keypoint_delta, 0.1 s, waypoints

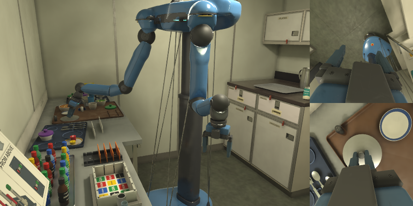R -617 529 1630, -43 90 4, 9 0 100, 21. L 268 485 957, 0 100 0, -88 0 47, 94. Base. Camera 1445, 0 26 96, 100 1 0

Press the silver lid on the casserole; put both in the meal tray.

R500500500501500512499501488 L501500499499499502499501502 B500500500
